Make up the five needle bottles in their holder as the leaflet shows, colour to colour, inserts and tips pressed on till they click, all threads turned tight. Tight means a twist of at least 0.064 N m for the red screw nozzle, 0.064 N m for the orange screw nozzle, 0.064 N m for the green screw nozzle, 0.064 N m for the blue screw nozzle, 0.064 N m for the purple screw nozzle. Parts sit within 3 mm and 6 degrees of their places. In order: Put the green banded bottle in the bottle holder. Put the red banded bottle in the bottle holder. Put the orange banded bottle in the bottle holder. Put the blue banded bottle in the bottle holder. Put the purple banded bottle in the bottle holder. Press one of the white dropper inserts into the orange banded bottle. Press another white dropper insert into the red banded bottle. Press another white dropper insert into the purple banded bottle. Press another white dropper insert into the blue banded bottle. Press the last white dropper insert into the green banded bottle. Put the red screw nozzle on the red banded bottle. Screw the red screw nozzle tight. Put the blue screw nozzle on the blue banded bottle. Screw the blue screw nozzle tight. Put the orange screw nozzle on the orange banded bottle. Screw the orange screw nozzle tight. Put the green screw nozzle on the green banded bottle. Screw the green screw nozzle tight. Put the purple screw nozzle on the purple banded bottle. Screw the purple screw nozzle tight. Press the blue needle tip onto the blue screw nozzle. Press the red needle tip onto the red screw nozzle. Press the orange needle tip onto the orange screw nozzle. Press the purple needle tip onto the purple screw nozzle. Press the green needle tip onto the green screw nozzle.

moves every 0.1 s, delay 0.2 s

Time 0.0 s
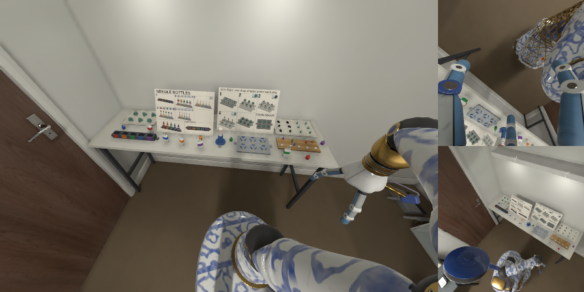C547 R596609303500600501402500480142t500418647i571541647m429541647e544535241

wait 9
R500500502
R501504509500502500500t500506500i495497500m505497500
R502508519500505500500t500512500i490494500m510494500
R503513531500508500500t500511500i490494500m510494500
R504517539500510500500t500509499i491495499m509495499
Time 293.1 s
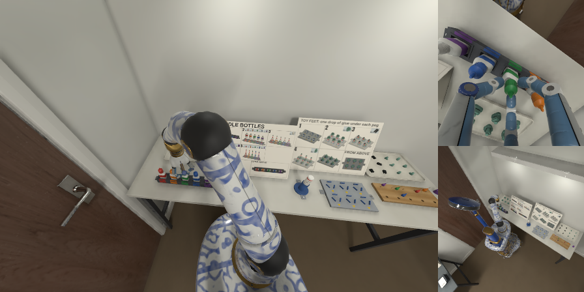C547 R455655357500600501400500499028t500478647i519511647m481511647e494546304

R500500500500446501500e507500506
R500500500500447501500
R500500500500447501500
R501499500500446501500
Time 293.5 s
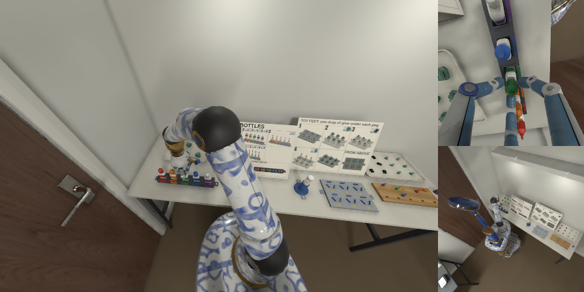C547 R455654357500600500434500425028t500478647i519511647m481511647e498546307

R500499500500446501500
R500499500500446501500
R500499500500450501500t500503500i497498500m503498500
R500500500500469501500t500505500i496497500m505497500
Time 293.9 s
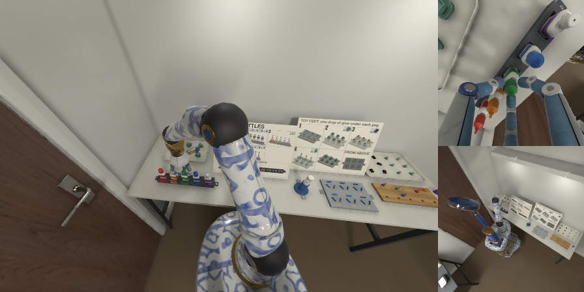C547 R455654357500600500512500401028t500478647i519511647m481511647e503546311

R500500500t500505500i496497500e500500499
Rt500505500i495497500m505497500
Rt500501500i497499500m501499500
R501500501500500500500t500504498i495497497m505497497
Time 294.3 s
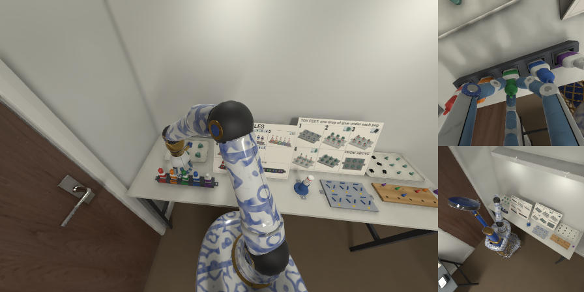C547 R455654357500600500557500418020t500482647i516509647m484509647e505546313

Rt500507496i491495494m510494494
R500500500i492495495
hold
hold
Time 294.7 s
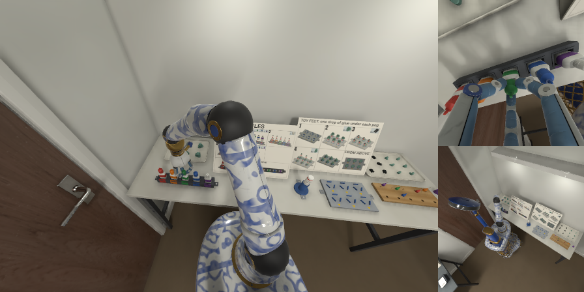C547 R455654357500600500557500418017t500483647i514508647m486509647e505546313

R500500500500523500500
R500500500500547499500
R500500500500554499500
R500500500500554499500
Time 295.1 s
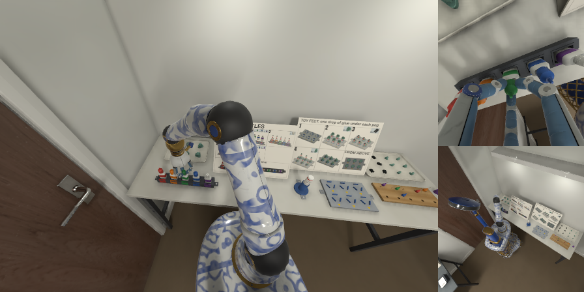C547 R455654357500600500545500410017t500484646i515508646m486509647e504546313

R500500499500555499500
R500500500500554499500
R500500500500554499500
R500500500500554499500e487500490
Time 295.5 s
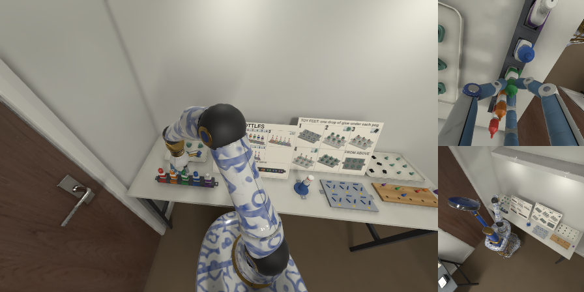C547 R455654357499600501463500407017t500484646i515508646m486509647e500546309

R500500500499554499500
R500500500499554499500
R500500500500554499500
R500500499500554499500i491497496m508494496
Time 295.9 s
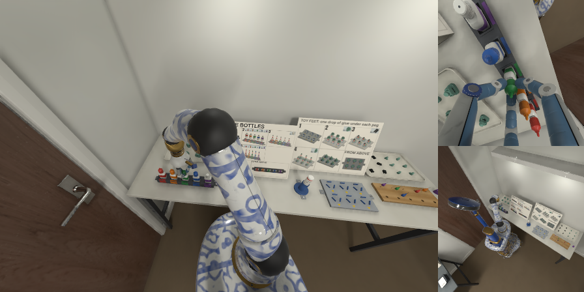C547 R455655357500600500406500466017t500484646i515508646m486509646e496546305

R500501500500554499500
R500501500500554499500
R500500500500554499500
R500500500500554499500e487503489
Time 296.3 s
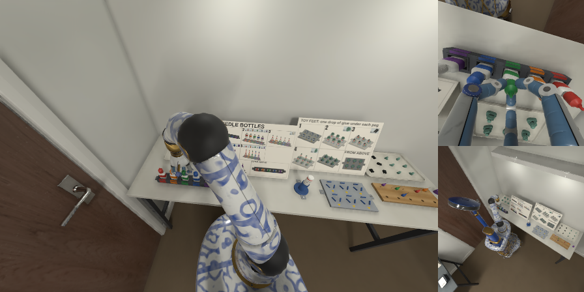C547 R455655357500600500417500556017t500484646i514508646m486508646e490546301

R500500500501554499500
R500500500501554499500
R501500500500554500500
R500500500500554500500i492495496m508495496
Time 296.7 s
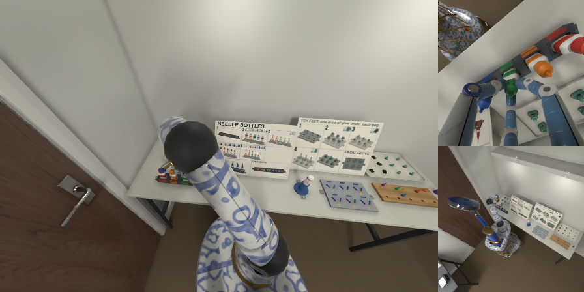C547 R454655356500600500476500597017t500484646i514508646m486508647e486548297

R500500500500554499500
R500500500501554499500e485508488
R500500500501554499500
R500500500501554500500
